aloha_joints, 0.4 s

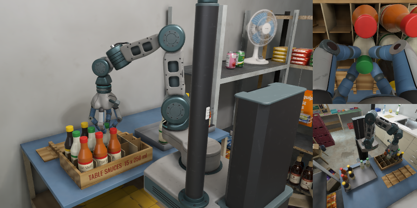R joints 9 -53 -3 123 0 59 -2, 434 179 169, 1 1 -100, 70 72 1, 27, tips 0 -23 155, 23 0 155, 0 23 155, -22 0 155. Torso joints 589. Base. Camera -469 641 613, 73 -60 -32, -63 -78 1
[0.152, -0.921, -0.045, 2.147, -0.002, 1.028, -0.027, 0.17, 0.000, -0.023, 0.155, 0.023, 0.000, 0.155, 0.000, 0.023, 0.155, -0.022, 0.000, 0.155, 0.589, 0.000, 0.000, 0.000]

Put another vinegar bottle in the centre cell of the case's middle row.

[0.143, -0.906, -0.105, 2.059, -0.003, 1.175, -0.032, 0.19, 0.000, -0.024, 0.155, 0.025, 0.000, 0.156, 0.000, 0.025, 0.156, -0.026, 0.000, 0.156, 0.589, 0.000, 0.000, 0.000]
